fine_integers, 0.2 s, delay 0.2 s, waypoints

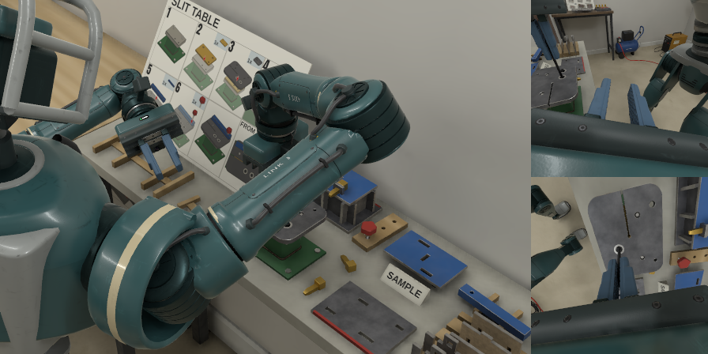R 464 -135 161, 1 0 -100, 97 -24 1, 4. L 410 55 166, -54 -81 -23, -78 58 -23, 26. Base. Camera -498 -694 1070, 67 40 -62, 52 -86 0
46422,-13548,16089,24727,19309,141,432,40986,5455,16584,6881,-17571,8605,2640,0,0,0

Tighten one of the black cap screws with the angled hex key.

46422,-13548,16889,19041,24965,145,16,41080,5391,16608,6896,-17555,8606,2640,7,11,1
